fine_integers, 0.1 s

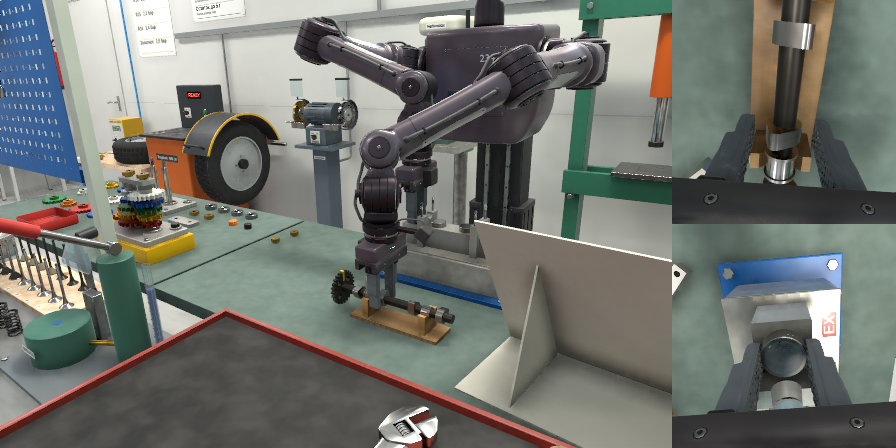R 359 -33 1001, 0 1 -100, -100 0 0, 33. L 590 20 910, 0 0 -100, 100 0 0, 44. Base. Camera 1321 496 1360, -74 -59 -32, -61 79 -5
35858,-3284,100141,-22138,22240,70,3254,58994,2011,91026,-22255,-22164,-21,4394,0,0,0

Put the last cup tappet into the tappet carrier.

35856,-3247,99916,-22130,22237,71,45,58951,2072,90635,-22252,-22167,-30,4395,10,13,-1
